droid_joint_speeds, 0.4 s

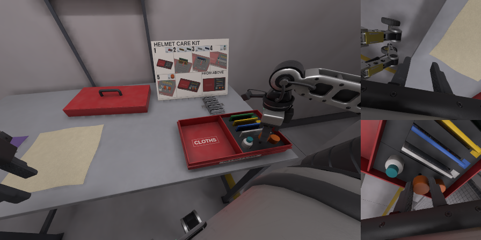R joints 100 110 -100 134 -94 103 -3, 203 -428 74, -18 -10 -98, 46 -89 0, 31. L joints 103 58 -89 128 103 -95 -19, 331 198 152, 0 0 -100, 100 0 0, 40. Torso joints 395. Base. Head -28 45. Camera 112 -39 411, 62 -34 -70, -48 -88 0

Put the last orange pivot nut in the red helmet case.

[-0.06, 0.02, -0.08, 0.01, -0.08, -0.11, 0.00, 1.00, 0.00, 0.00, 0.00, 0.00, 0.00, 0.00, 0.00, 0.64, 0.000, 0.000, 0.000, 0.000, 0.00, 0.00]
